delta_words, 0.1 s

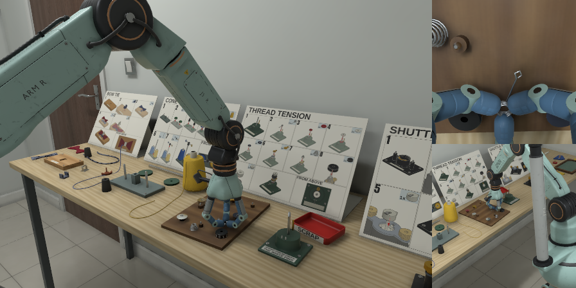R 15 442 746, 0 100 -1, 92 0 40, 10, tips 0 -12 132, 11 6 132, -11 7 132. Camera 459, -1 28 96, 100 2 0

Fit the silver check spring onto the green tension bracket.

R right 2 up 24 near 1 ccw 2 close 10t500501499i497499498m504498498
